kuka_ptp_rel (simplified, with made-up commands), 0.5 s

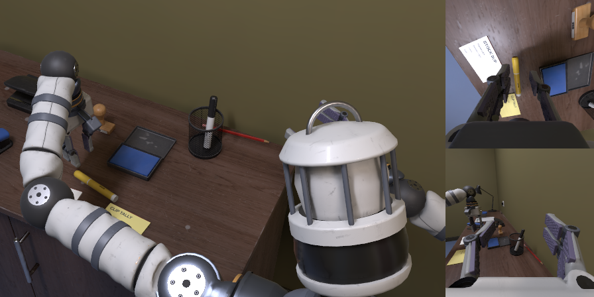R joints 109 23 103 110 13 18 69, 461 168 986, 36 93 9, 93 -36 0, 86. L joints 141 88 88 68 -95 -107 54, 332 622 821, 4 -2 -100, 96 -28 5, 35. Torso joints 329. Camera -400 8 1799, 65 25 -72, 40 -91 5

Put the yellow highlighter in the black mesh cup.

L: PTP_REL {A1 -3.92, A2 1.41, A3 -4.49, A4 0.03, A5 1.86, A6 6.35, A7 1.30}
